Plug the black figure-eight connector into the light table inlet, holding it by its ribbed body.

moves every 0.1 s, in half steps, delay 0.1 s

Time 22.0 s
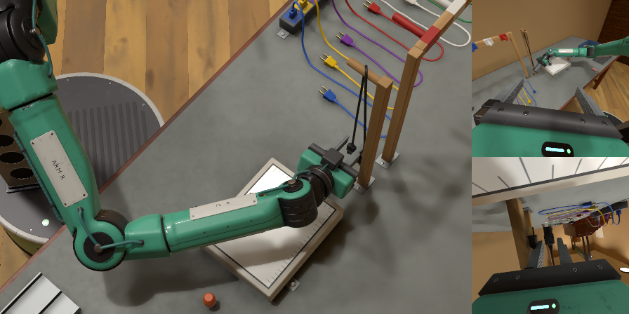C563 R542856439557534575421498561028e418842383 L482776536519542411403523490110e433818639

hold
R498498500500500500472
hold
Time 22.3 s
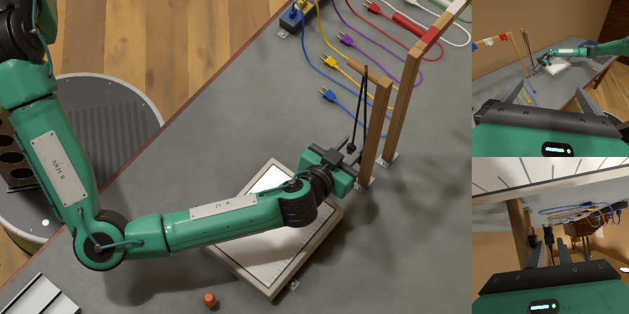C563 R542856439557534575421498561028e418842383 L482776536519542411403523490110e433818639

hold
hold
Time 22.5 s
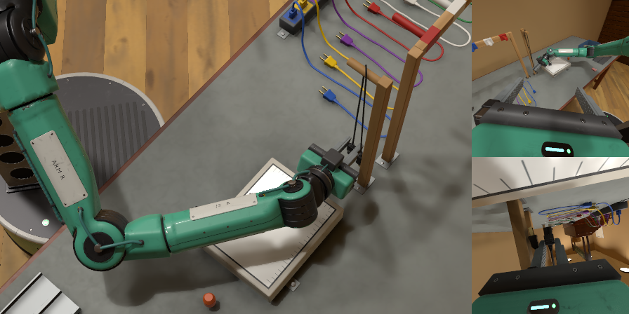C563 R542856439557534575421498561018e418842383 L482776536519542411403523490110e433818639

hold
hold
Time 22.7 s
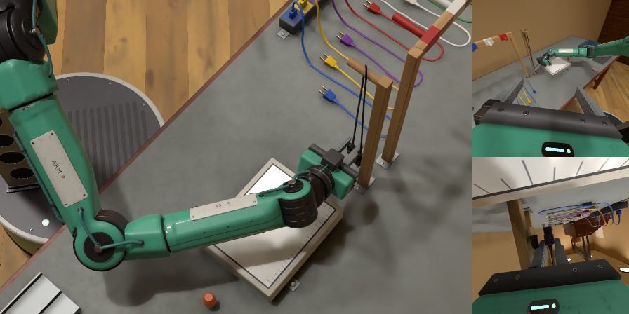C563 R542856439557534575421498561018e418842383 L482776536519542411403523490110e433818639

hold
hold
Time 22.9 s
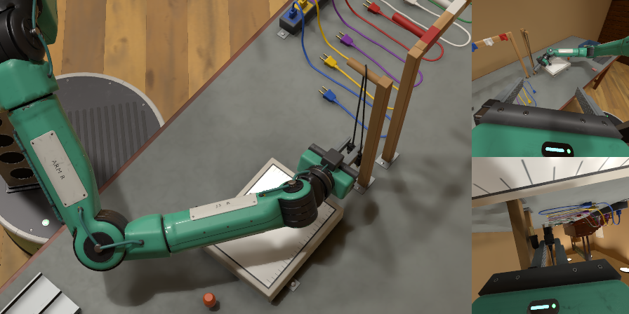C563 R542856439557534575421498561018e418842383 L482776536519542411403523490110e433818639

hold
hold
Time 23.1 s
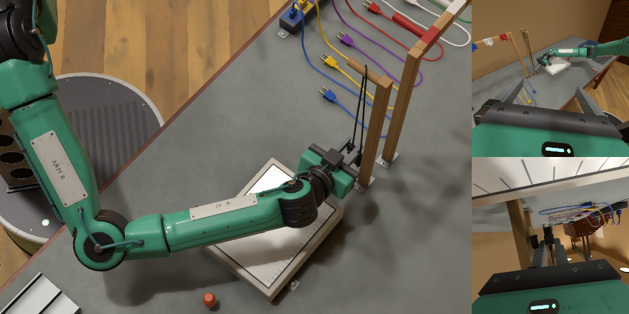C563 R542856439557534575421498561018e418842383 L482776536519542411403523490110e433818639

R487498505497498497500
R473496510492494493500
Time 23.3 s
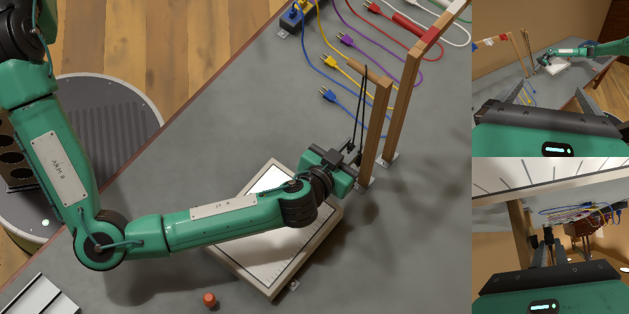C563 R542856439557534575421498561018e418842383 L482776536519542411403523490110e433818639

R454496514485486489500
R438494517479482486500
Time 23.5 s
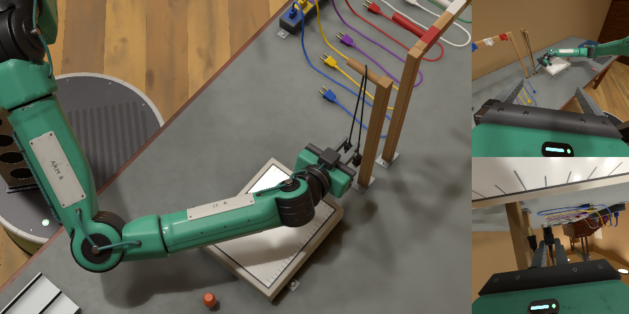C563 R539856439556535575420501560018e416842382 L482776536519542411403523490110e433818639

R428494519476478483500
R425494520474478483500
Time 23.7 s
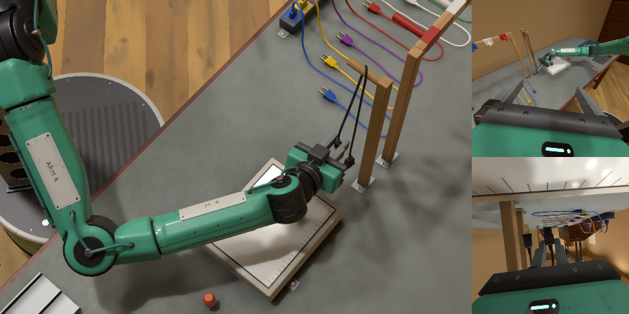C563 R533856441553538576416509554018e413840379 L482776536519541411403523490110e433818639

R425496520474478483500
R427498520474478483500
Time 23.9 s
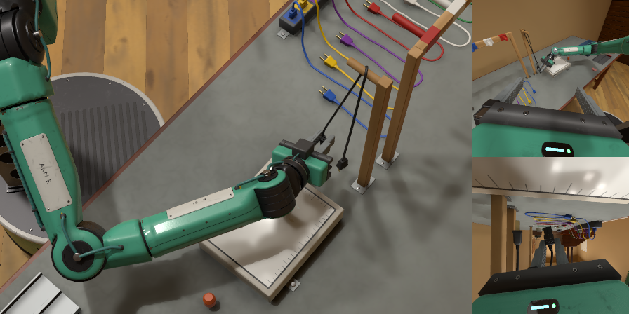C563 R525856443550542576413520546018e408837375 L481776536519541411403523490110e433818639

R432502517472478485500
R437504513471478488500
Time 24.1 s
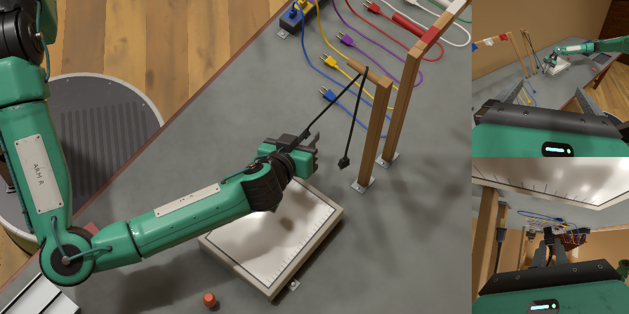C563 R518856445547546576412530537018e404833371 L481776536519541411403523490110e433818639

R443506510469480490500
R446508507469480490500
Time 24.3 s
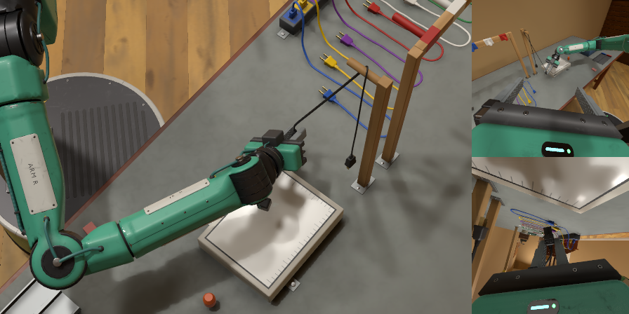C563 R511856446543552574411537526018e402828368 L481776536519541411403523490110e433818639

R452510504467482491500
R457512501466484493500
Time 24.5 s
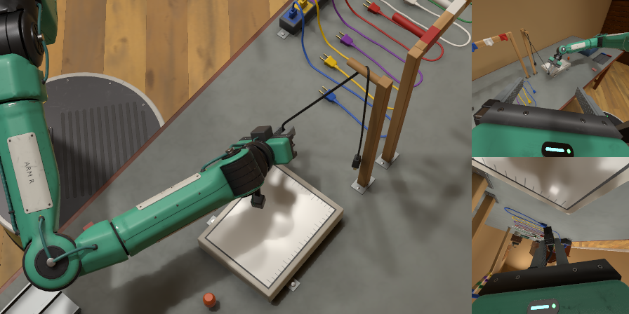C563 R506857447540559570411543515018e401823366 L482776536519541411403523490110e433818639

R459512499466484493500
R459514499466484493500
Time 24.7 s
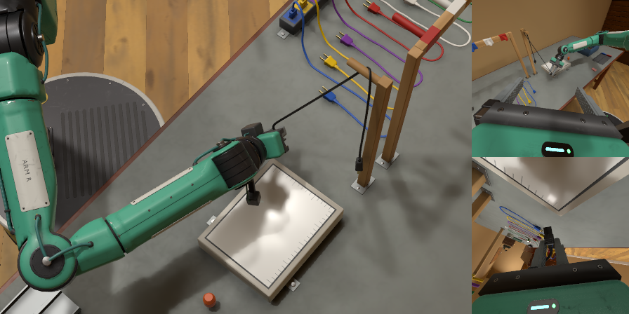C563 R501859447538566565412546504018e401818364 L482776536519541411403523490110e433818639

R459514499464484493500
R461512498464484493500
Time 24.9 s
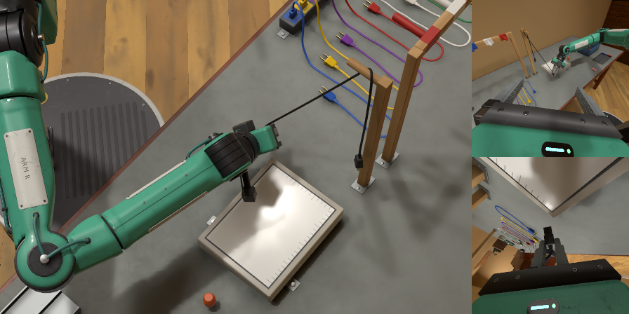C563 R497860447536573558413549493018e401814362 L482776536519541411403523490110e433818639

R465512497464484495500
R469514497466484495500
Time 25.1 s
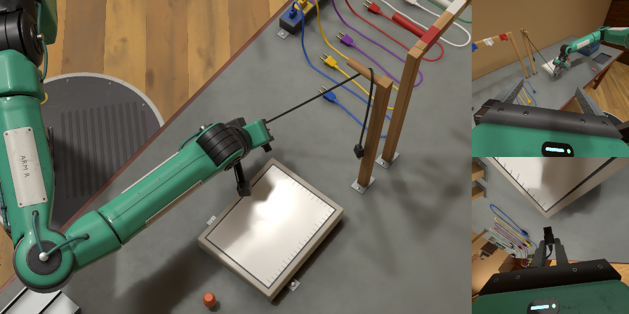C563 R493862447535579550415549481018e401811361 L482776536519542411403523490110e433818639

R474514495467486497500
R479516496465486499500
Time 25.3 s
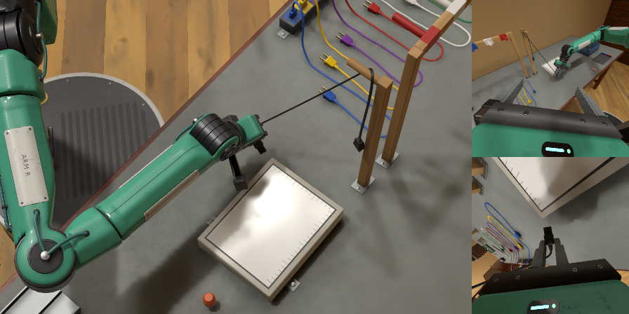C563 R490863446533584542417547470018e402811362 L482776536519542411403523490110e433818639

R483516497463484500500
R487516497463484500500
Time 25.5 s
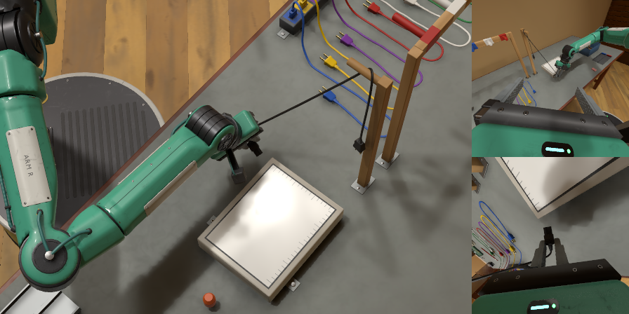C563 R488865446532589533419543460018e404813363 L481776536519542411403523490110e433818639

R489516496465484501500
R491516496466486503500
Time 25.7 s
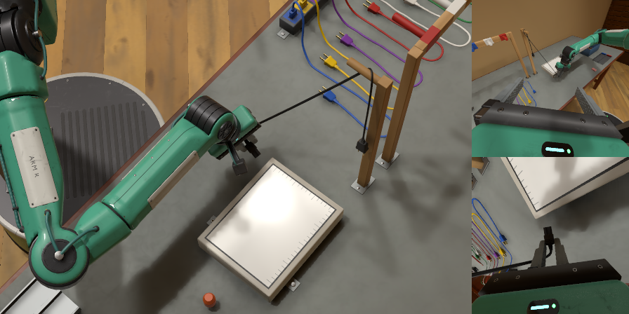C563 R487867445530593522422537450018e407817365 L482776536519542411403523490110e433818639

R495516495464486504500
R495516495464486502500
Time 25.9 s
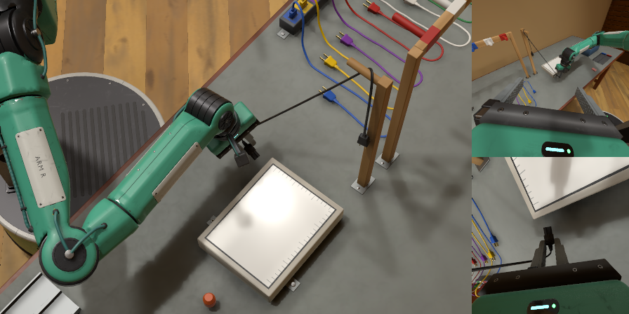C563 R486869444528595512424530442018e410821367 L482776536519542411403523490110e433818639

R495516495464486502500
R495516497466486503500
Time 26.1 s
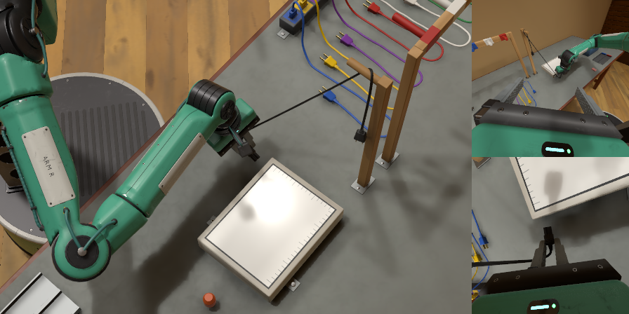C563 R486871444527596501427521434018e414824370 L482776536519542411403523490110e433818639

R495512497470486502500
R495510497474488502500
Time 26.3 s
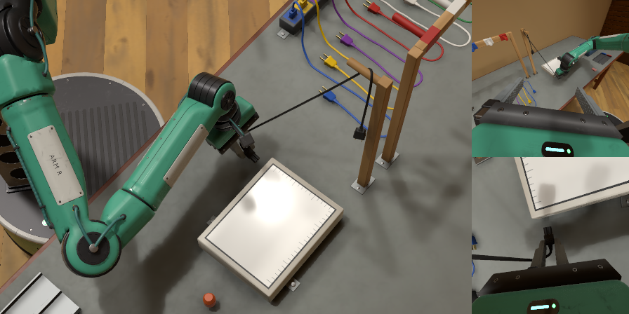C563 R485873443526596490431511429018e417827373 L482776536519542411403523490110e433818639

R495506497482492502500
R498502498488496503500
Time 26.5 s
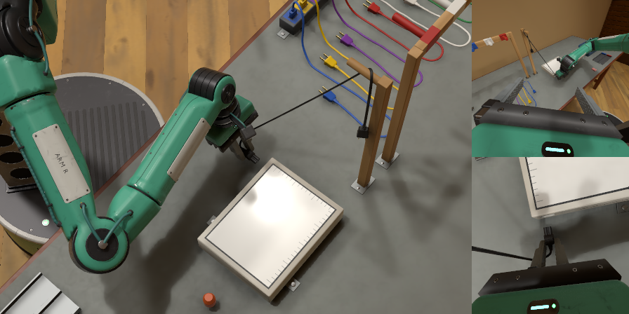C563 R485874443526595482434503425018e420829375 L482776536519542411403523490110e433818639

R498500500
hold
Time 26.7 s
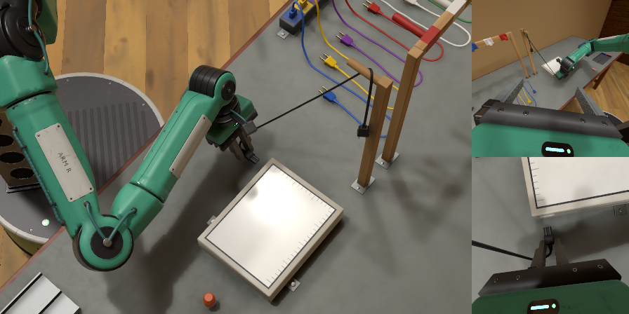C563 R485875443525594478436499423018e421830377 L482776536519542411403523490110e433818639

hold
hold
